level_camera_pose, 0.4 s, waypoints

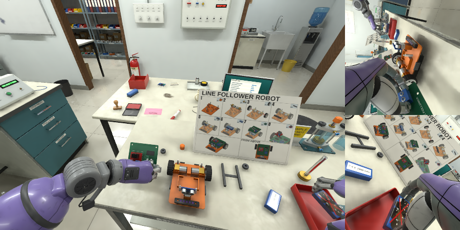R 500 487 175, 16 98 13, -25 -9 97, 66, tips 16 7 125, 24 88 125, 7 88 126, -10 43 56. L -89 463 279, 11 71 70, -99 0 16, 21, tips 15 -30 124, 24 -66 125, 6 -65 125, -10 -43 56. Base. Camera 560, 0 61 79, 100 0 0
R625622294516598513475491597066t500500500i500500500m500500500r500500500 L478616320511571570401500516021t500500500i500500500m500500500r500500500 B500500500

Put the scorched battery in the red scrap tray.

R625625293509599507477495597052t501524498i499488500m499488499r500499501 L478615320511571570401500516006t501479493i498509497m500509496r500501501
